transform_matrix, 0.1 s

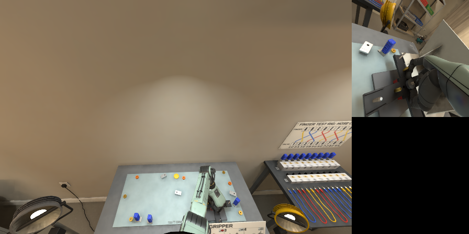R 467 -232 86, -10 10 -99, -71 -70 0, 7, tips 6 36 129, 39 73 131, 8 53 91, -13 49 82. Base. Camera 117 6 1068, 80 5 -60, 7 -100 0
matrix: 0.698 -0.709 -0.101 0.467 -0.702 -0.705 0.100 -0.232 -0.142 0.002 -0.990 0.086; gripper: 0.007; thumb: 0.006 0.036 0.129; index: 0.039 0.073 0.131; middle: 0.008 0.053 0.091; ring: -0.013 0.049 0.082
base: 0.000 0.000 0.000

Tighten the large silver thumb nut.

matrix: 0.697 -0.709 -0.101 0.467 -0.702 -0.705 0.100 -0.232 -0.142 0.002 -0.990 0.086; gripper: 0.000; thumb: 0.010 0.041 0.128; index: 0.035 0.068 0.129; middle: 0.008 0.053 0.092
